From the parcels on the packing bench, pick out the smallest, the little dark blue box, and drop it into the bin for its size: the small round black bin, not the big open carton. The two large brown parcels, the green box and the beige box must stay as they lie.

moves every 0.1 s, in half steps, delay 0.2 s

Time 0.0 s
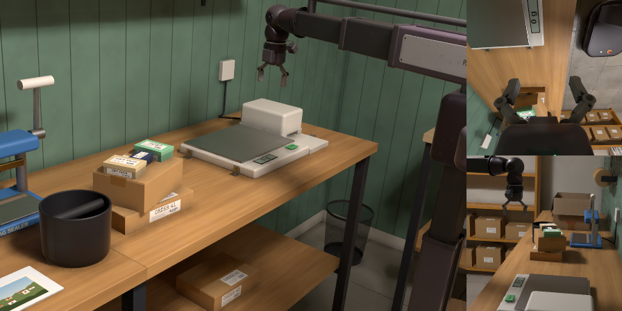C521 R537597660500600500579500438070e552549639

hold
R500504500
R500516500e500516500
R498530500e500532500
R498544498e500540500
R500556498e500544498
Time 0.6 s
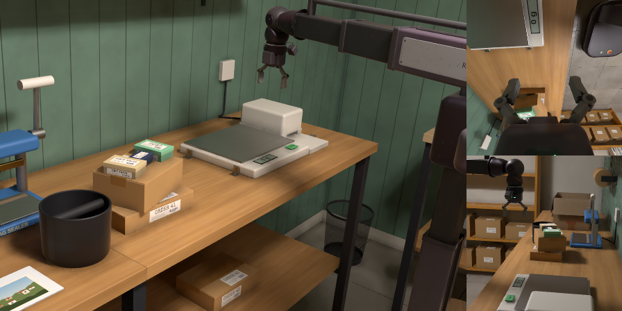C521 R537599660500600500579500438070e552550639

R500558500e500544500
R500558500e500544500
R500556500e500544500
R500558500e500544500
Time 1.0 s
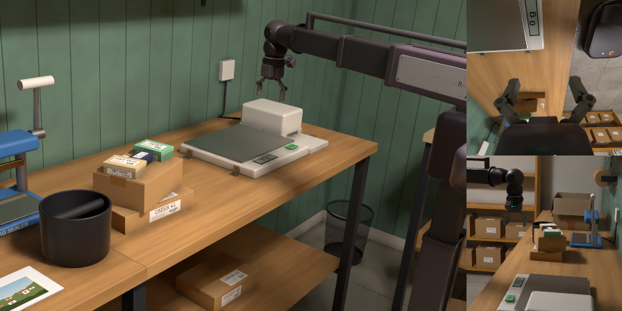C521 R537609660500600500579500438070e552559639

R500556500e500544500
R500554498e500544500
R498544498e500544500
R498528500e498528500
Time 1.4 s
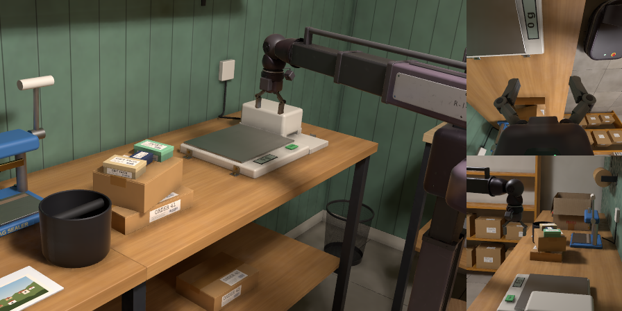C521 R537620660500600500579500438070e552569639

hold
hold
hold
hold
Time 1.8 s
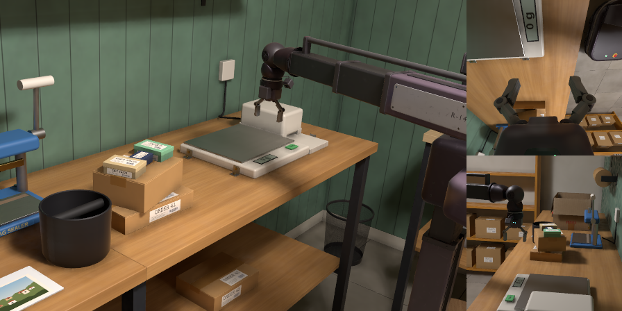C521 R537624660500600500579500438070e552576639

hold
R481500483500498500500
R460500464500496500500
R438500449500494500500
R427500441500494500500
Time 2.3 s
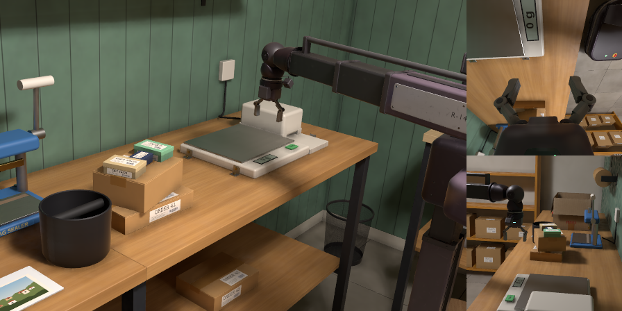C521 R536624659500600500579500439070e551575638

R423500439500494500500
R423500437500494500500
R423500437500494500500
R423500437500492500500
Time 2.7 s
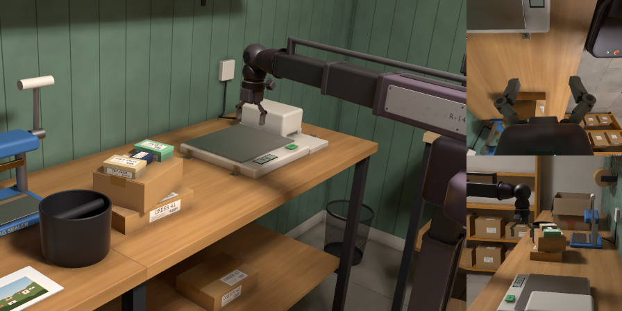C521 R521624647500600500582500442070e538575628

R423500439500492500500
R423500439500494502500
R423500439498494502500
R423500437498492500500
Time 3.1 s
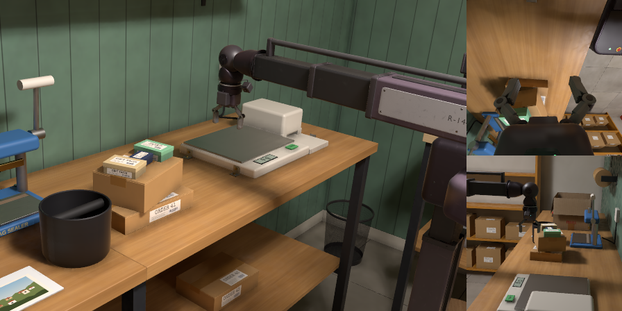C521 R504624633501600501585500447070e523575616

R423500437500492500500
R423500437500494500500
R423500437500494500500
R423500439500494502500
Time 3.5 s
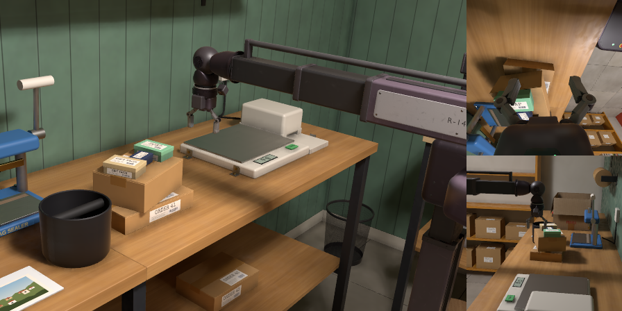C521 R487624619500600500587500451070e508575604

R423500439500492502500
R423500437498492500500
R423500437498494500500
R425500439500494500500
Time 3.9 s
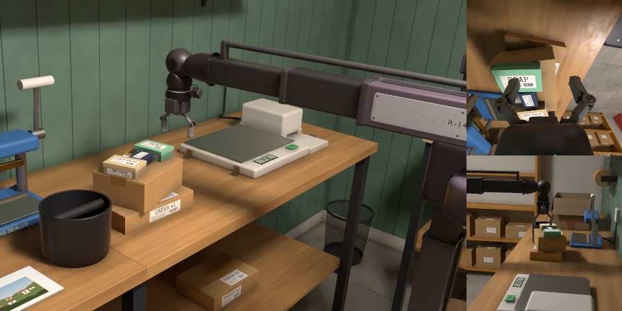C521 R470624606500600501590500456070e492575593

R438500451500494500500
R455500466
R479500481
R494500494
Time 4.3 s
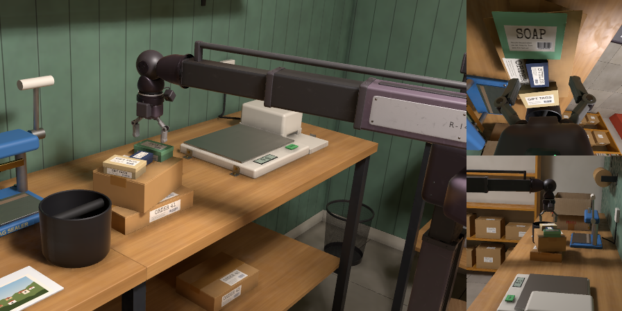C521 R454624593501600500592500460070e477575582

hold
hold
R500506500
R500518500e502518500
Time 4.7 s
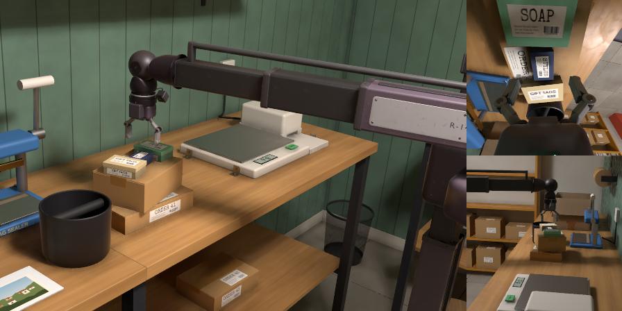C521 R451624591500600500592500461070e475575580

R500534500e502534500
R500546500e502542500
R500548500e502546500
R500540500e502540500
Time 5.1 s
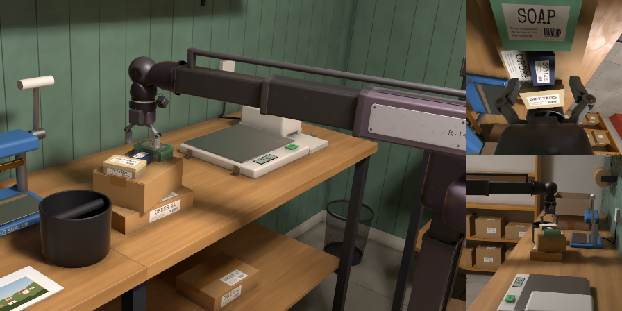C521 R451629591500600500592500461070e475579580

R500524500e500524500
hold
hold
hold
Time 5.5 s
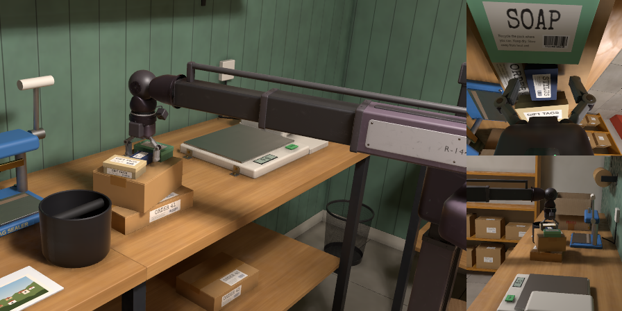C521 R451637591500600500592500461070e475588580

hold
R500500500500498500468
hold
hold
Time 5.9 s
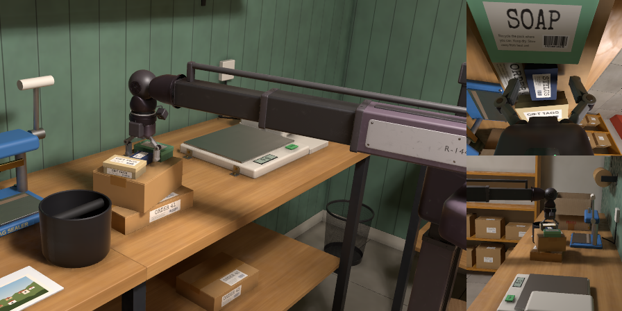C521 R452636591500600500592500461070e475587580

hold
hold
hold
hold
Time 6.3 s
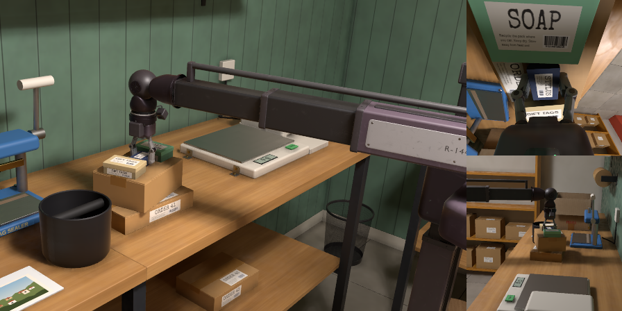C521 R452636591500600500592500461040e475587580

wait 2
R498496500
R498482500e500482500
R500466500e502466500
R502452498e502458498
R500450498e502456498
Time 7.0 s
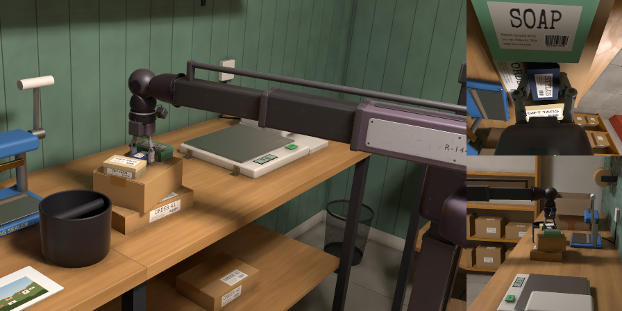C521 R451635591500600500592500461039e475586580

R500456500e500456500
R500470500e500470500
R500488500
hold
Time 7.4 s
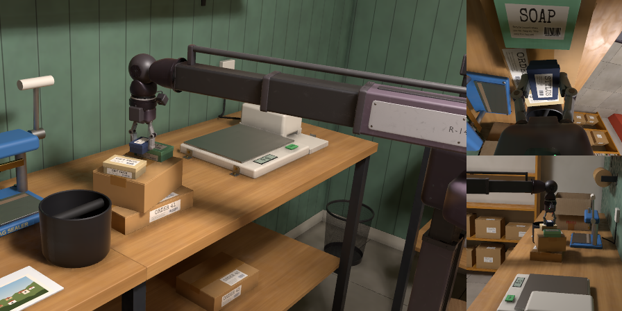C521 R451626591500600500592500461039e475576580

hold
hold
hold
R487500479500504500500
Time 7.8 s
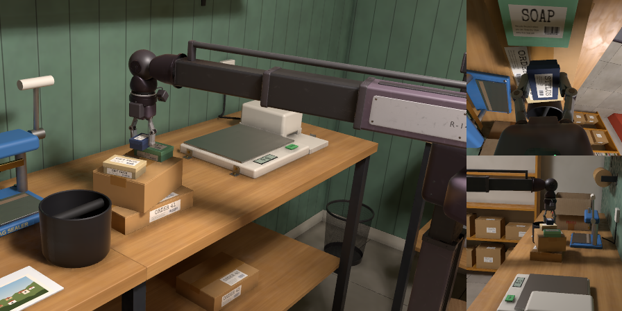C521 R451624591500600500592500461039e475575580

R472500457500508500500
R459500436500510500500
R451500428500510500500
R449500422500512500500
R447500420500512502500
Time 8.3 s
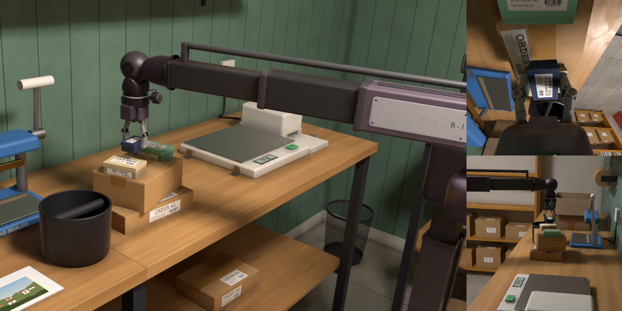C521 R446624583500600500590500457039e470575573

R447500420500512502500
R447500422500512500500
R449500422500512500500
R449500422500512500500
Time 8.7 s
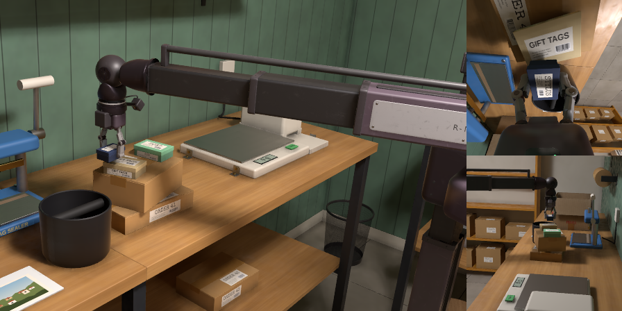C521 R435624565500600500586500449039e460575558

R449500420500510500500
R449500424500510500500
R459500438498510500500
R472500457498506500500
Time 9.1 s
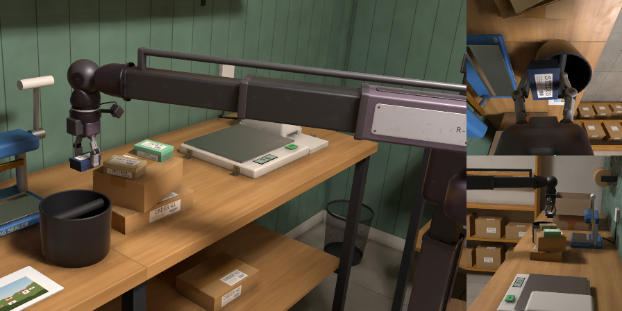C521 R425624550500600501582500443039e449575543

R487500477500504502500
hold
R500500500
hold
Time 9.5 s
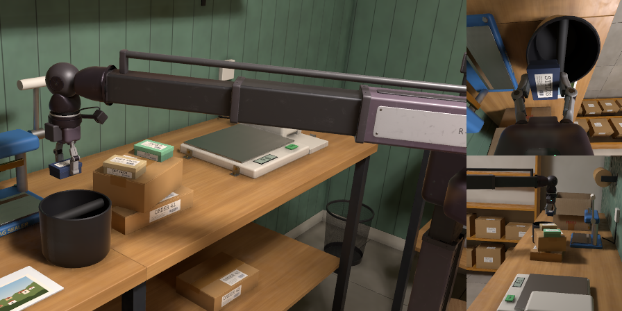C521 R417624538500600500578500438039e442575534

hold
hold
R500504500
R500518500e498518500
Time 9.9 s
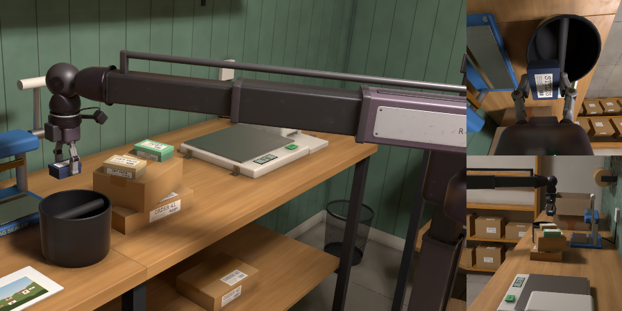C521 R417624538499600500578501437039e443575534

R500534500e498534500
R500548498e498542500
R500554498e498544500
R500552500e498544500
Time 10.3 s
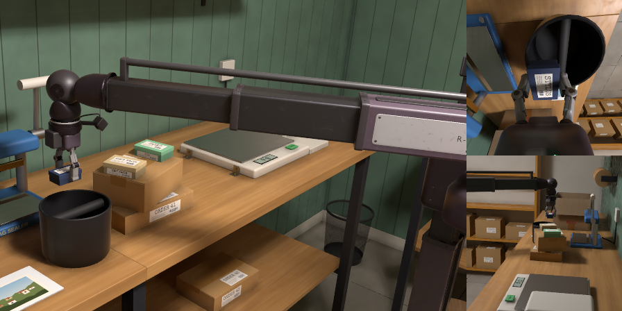C521 R417629538499600500578501437039e443579534

R500544500e498544502
R500530500e498530500
hold
R500498500
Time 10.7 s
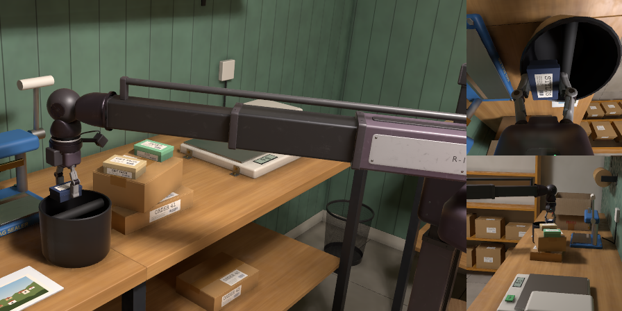C521 R417639538499600500578501437039e443589534

hold
hold
hold
R500500500500500500531
hold
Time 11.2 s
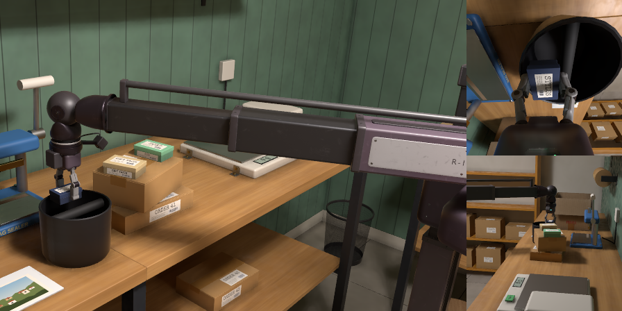C521 R417639538499600500578501437039e443590534

hold
hold
hold
hold
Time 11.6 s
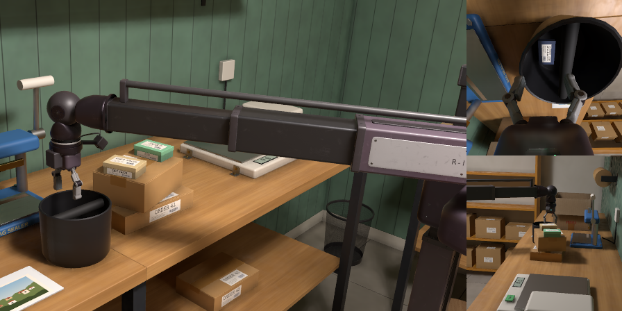C521 R417639538499600500578501437063e443590534

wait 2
R500494500
R500482500e498484500
R500468500e498468500
R500454500e498460500
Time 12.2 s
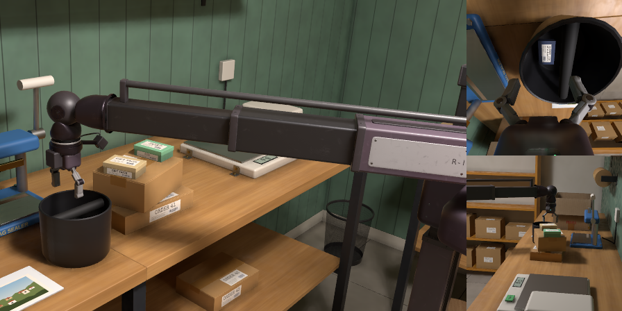C521 R417639538499600500578501437070e443590534

R500444500e498456500
R500442500e498456500
R500442498e498456500
R500444498e498456500
